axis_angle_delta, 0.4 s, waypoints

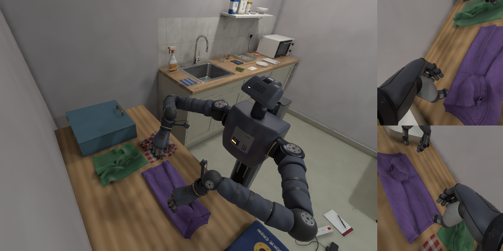R 489 -209 972, 1 0 -100, 87 50 0, 31, tips 15 24 124, 21 70 125, 4 70 125, -12 70 122, -27 73 109. L 562 51 942, 0 0 -100, -81 58 0, 31, tips 15 -24 124, 21 -70 126, 4 -70 126, -13 -71 122, -27 -72 109. Base. Camera 832 346 1690, -53 -58 -62, -78 62 9

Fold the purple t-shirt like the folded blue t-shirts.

right position: 0.0 0.0 0.0; gripper: 3.1; thumb: 0.0 0.0 0.0; index: 0.0 0.0 0.0; middle: 0.0 0.0 0.0; ring: 0.0 0.0 0.0; little: 0.0 0.0 0.0
left position: 0.1 -0.1 0.1; rotation: -0.10 -0.77 0.63 0.1; gripper: 3.1; thumb: 0.0 -0.1 0.0; index: 0.0 0.1 0.0; middle: 0.0 0.1 0.0; ring: 0.0 0.0 0.0; little: 0.0 0.0 0.0
base: 0.0 0.0 -4.3
